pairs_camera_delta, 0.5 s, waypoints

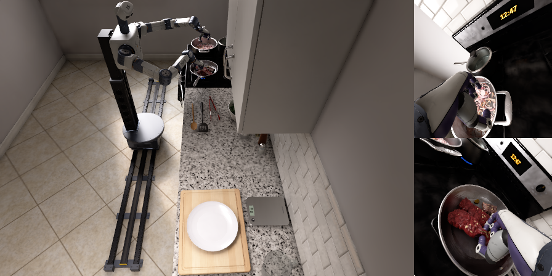R -72 -600 2246, 0 66 75, 90 -32 28, 3, tips 19 36 105, 18 62 107, 6 45 63, -10 43 56, -22 41 51. L -20 -907 2346, -1 66 75, -86 37 -34, 35, tips 15 -13 111, 15 -81 112, 6 -44 75, -10 -40 66, -21 -39 60. Base. Camera 1333, 1 -67 -75

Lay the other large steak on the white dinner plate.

R: position x=+5 y=-73 z=-84 rotation rx=-0.1 ry=-0.1 rz=+0.1 grip=-3 thumb thumb_x=+1 thumb_y=+16 thumb_z=-8 index index_x=+4 index_y=-16 index_z=-8 middle middle_x=+0 middle_y=+0 middle_z=+0 ring ring_x=+0 ring_y=+0 ring_z=+0 little little_x=+0 little_y=+0 little_z=+0 | L: grip=-1 thumb thumb_x=+0 thumb_y=+0 thumb_z=+0 index index_x=+0 index_y=+0 index_z=+0 middle middle_x=+0 middle_y=+0 middle_z=+0 ring ring_x=+0 ring_y=+0 ring_z=+1 little little_x=+1 little_y=+0 little_z=+0
